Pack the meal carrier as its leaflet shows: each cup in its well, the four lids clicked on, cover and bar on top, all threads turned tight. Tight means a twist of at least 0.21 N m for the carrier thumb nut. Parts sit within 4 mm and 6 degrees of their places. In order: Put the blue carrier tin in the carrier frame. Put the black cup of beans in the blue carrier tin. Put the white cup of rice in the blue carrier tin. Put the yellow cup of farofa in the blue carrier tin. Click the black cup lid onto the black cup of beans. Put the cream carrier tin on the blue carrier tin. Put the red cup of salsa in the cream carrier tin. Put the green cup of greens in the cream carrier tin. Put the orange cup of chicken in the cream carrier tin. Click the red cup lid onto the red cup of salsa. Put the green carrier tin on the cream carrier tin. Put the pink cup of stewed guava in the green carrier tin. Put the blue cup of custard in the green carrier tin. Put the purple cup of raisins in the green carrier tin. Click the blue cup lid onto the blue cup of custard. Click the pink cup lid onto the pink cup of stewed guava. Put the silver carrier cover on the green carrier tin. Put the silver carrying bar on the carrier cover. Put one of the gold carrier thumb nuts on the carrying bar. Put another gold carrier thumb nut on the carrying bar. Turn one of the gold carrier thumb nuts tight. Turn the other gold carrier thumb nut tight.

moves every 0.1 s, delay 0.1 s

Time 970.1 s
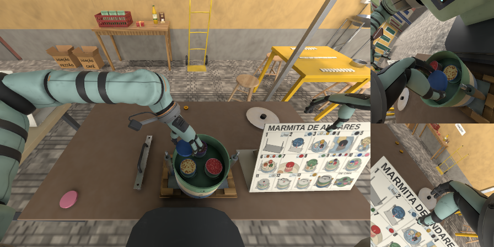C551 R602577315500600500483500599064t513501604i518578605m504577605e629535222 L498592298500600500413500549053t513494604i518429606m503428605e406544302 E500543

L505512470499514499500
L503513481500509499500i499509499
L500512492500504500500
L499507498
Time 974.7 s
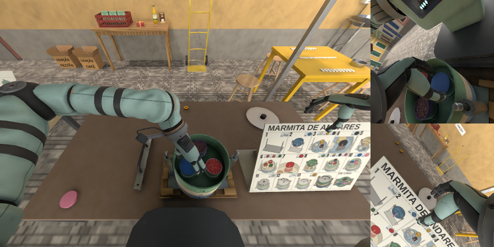C551 R602577315500600500483500598064t513501604i518578605m504577605e629535222 L500600289501600499423501564058t513496604i518426605m503425605e411551304 E500543

Lt500499500i500501500m500501500
Lt500492499i500505499m500502499
Lt500499500i500503500m500503500
Lt500496500i500505500m500505500
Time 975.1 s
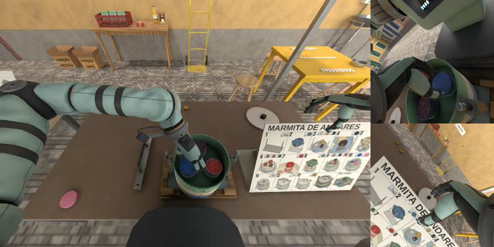C551 R602577315500600500483500599064t513501604i518578605m504577605e629535222 L501599289501600499423501564041t513487604i518434605m503432605e412551305 E500543

Li500501500m500501500
Lt501487498i500508499m500503499
Lt500499500i500501500m500502500
L499501499t500495500i500504500m500503500
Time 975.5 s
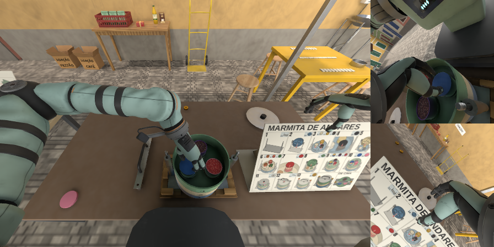C551 R602577315500600500483500598064t513501604i518578605m504577605e629535222 L501599289501600499423501564030t513480604i518440605m504436605e412551305 E500543

L499504499t499505501i500497501m500500501
L499505499i500498500
L499504499t500503500
L500501498
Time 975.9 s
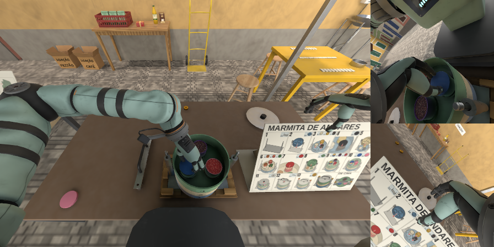C551 R602577315500600500483500599064t513501604i518578605m504577605e629535222 L501601289501600499423501564033t513483605i518438605m504437606e412552305 E500543

L501499498
L502499498
L502499497
L501499497
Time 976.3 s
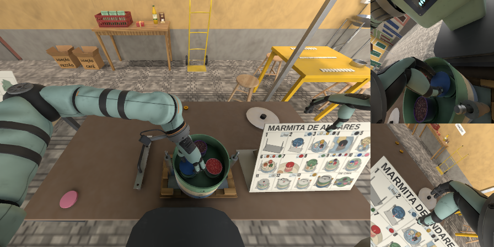C551 R602577315500600500483500598064t513501604i518578605m504577605e629535222 L502602289501600499423501564034t513484604i518438605m504437606e413552305 E500543

L500498498
L499497499
L498497500
L497499501
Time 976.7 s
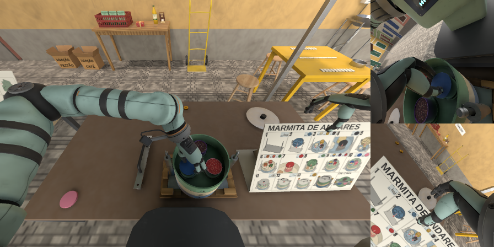C551 R602577315500600500483500599064t513501604i518578605m504577605e629535222 L502601288501600499423501564034t513484604i518438605m504437606e413552305 E500543

L496501501
L497503500
L498504499
L499504499
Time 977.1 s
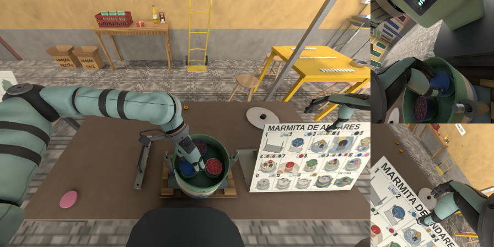C551 R602577315500600500483500598064t513501604i518578605m504577605e629535222 L501602289501600499423501564034t513484604i518438605m504437605e412553305 E500543

L499505499
hold
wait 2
R499493499 L498498499t500506501i500493501m500493500
R499486499 L498490499t500513500i500485500m500486499
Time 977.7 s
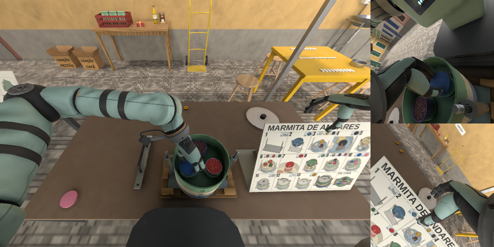C551 R602577316500600500483500599064t513501604i518578605m504577605e629535223 L501602289501600500423501564034t513484604i518438605m504438605e413553305 E500543

R499477499 L499474499t500519500i500483500m500481499
R499471499 L499461499t500516500i500485500m500485500
R499475498 L499456498500501500500t500509500i500492500e501471498
R498483498 L499458498e501472497
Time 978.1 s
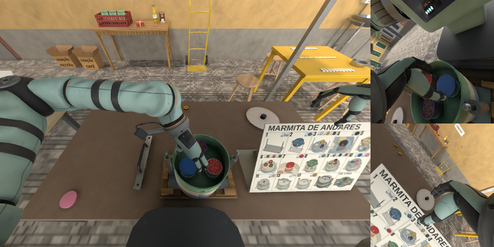C551 R602569315500600500483500599064t513501604i518578605m504577605e629534223 L501592289501600500423501564069t513502605i518420606m503420605e412547304 E500543

R499491499 L500468499
L499480500
L499490499
hold
